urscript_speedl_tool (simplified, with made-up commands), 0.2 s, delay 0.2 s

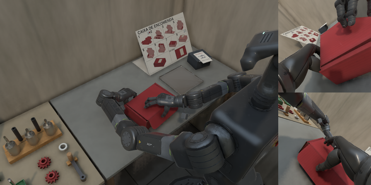R 80 908 774, -46 88 14, -84 -48 26, 89, tips 16 -6 124, 24 98 125, 6 98 125, -10 40 66, -21 39 59. L -38 968 885, 30 93 23, -65 37 -66, 18, tips 15 -30 124, 23 -63 125, 6 -63 126, -10 -41 66, -21 -39 60. Base. Camera 1838, 0 71 71, 100 0 0

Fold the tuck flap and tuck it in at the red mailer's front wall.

right: speedl(in_tool([0.025, -0.033, -0.003, -0.25, 0.00, 0.00]), a=5)
right: rq_move(60)
right: set_thumb([-0.001, -0.016, -0.001])
right: set_index([0.000, 0.006, 0.000])
right: set_middle([0.000, 0.016, 0.000])
right: set_ring([0.000, 0.000, 0.000])
right: set_little([0.000, 0.000, 0.000])
left: speedl(in_tool([0.000, 0.000, 0.000, 0.00, 0.00, 0.00]), a=5)
left: rq_move(202)
left: set_thumb([0.000, 0.005, 0.000])
left: set_index([0.006, -0.002, 0.002])
left: set_middle([0.000, 0.000, 0.000])
left: set_ring([0.000, 0.000, 0.000])
left: set_little([0.000, 0.000, 0.000])
set_base([0.000, 0.000, 0.00])
